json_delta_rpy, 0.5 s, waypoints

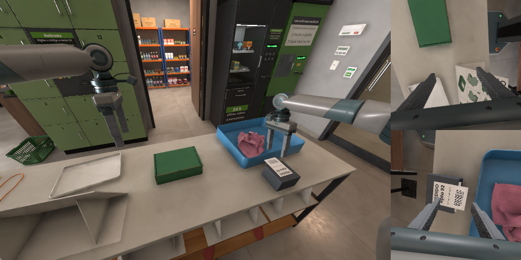R 564 -516 147, -25 -3 -97, 96 12 -26, 76. L 583 187 322, -12 -1 -99, -98 -12 12, 100. Base. Camera 143 -17 617, 82 -14 -56, -17 -99 0

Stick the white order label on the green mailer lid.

{"right": {"position": {"x": -14.3, "y": -1.9, "z": -45.1}, "rotation": {"roll": 0.0, "pitch": 0.1, "yaw": -0.1}}, "left": {"position": {"x": -0.1, "y": 0.0, "z": -0.1}}, "base": {"forward": 0.1, "left": 0.0, "turn_left": 0.0}}
